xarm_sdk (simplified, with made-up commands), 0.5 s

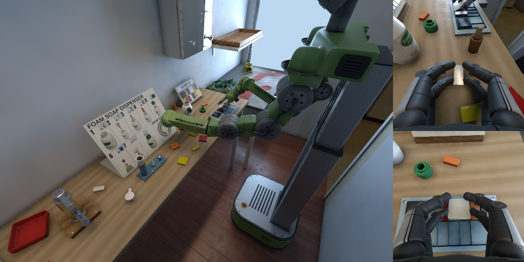R 516 -134 46, 62 -1 -79, -1 -100 1, 22, tips 18 -21 144, 18 17 143, -18 30 146, -18 -28 146. L 554 155 28, -12 -78 -61, -99 15 0, 12, tips 18 14 147, 18 -14 146, -18 -16 148, -18 18 148. Base. Camera 43 888 712, 44 -64 -63, -83 -55 -2
right.set_servo_cartesian([516.0, -134.2, 46.0, 179.2, -38.2, -0.1])
right.set_gripper_position(150)
right.move_thumb(18.4, -21.2, 144.4)
right.move_index(18.4, 17.0, 143.2)
right.move_middle(-18.4, 29.9, 146.3)
right.move_ring(-18.4, -28.3, 146.0)
left.set_servo_cartesian([554.1, 154.5, 28.0, 180.0, -52.1, -98.6])
left.set_gripper_position(80)
left.move_thumb(18.4, 14.2, 146.8)
left.move_index(18.4, -13.7, 146.4)
left.move_middle(-18.4, -16.4, 147.7)
left.move_ring(-18.4, 17.7, 147.8)
base.move(0.0, 0.0, 0.0)

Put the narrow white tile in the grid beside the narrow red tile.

right.set_servo_cartesian([517.3, -134.3, 45.7, 179.2, -38.2, -0.1])
right.set_gripper_position(287)
right.move_thumb(18.4, -32.3, 146.4)
right.move_index(18.4, 31.1, 146.2)
right.move_middle(-18.4, 30.9, 146.3)
right.move_ring(-18.4, -31.4, 146.0)
left.set_servo_cartesian([553.4, 153.5, 24.9, 179.8, -52.1, -98.4])
left.set_gripper_position(84)
left.move_index(18.4, -14.4, 146.8)
left.move_middle(-18.4, -5.4, 143.4)
left.move_ring(-18.4, 2.2, 142.5)
base.move(0.1, 0.1, 0.0)
